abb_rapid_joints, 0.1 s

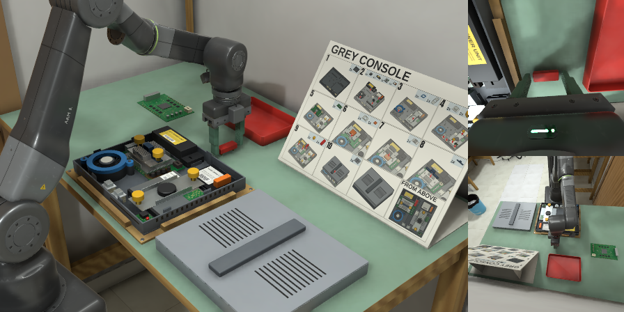R joints -4 40 74 0 66 -79, 612 -30 17, 0 0 -100, 99 -13 0, 64. Torso joints 300. Base. Camera -286 -892 734, 63 58 -52, 68 -73 0
MoveAbsJ [-3.7,40.2,74.0,-0.2,65.8,-78.8], vmax, fine, tool0;
g_MoveTo 63.7;
Set_torso [299.8];
Set_base [0.0,0.0,0.0];

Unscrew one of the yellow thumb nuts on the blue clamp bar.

MoveAbsJ [-3.8,39.5,73.3,-0.2,67.1,-78.7], vmax, fine, tool0;
Set_base [-0.1,-0.1,0.0];
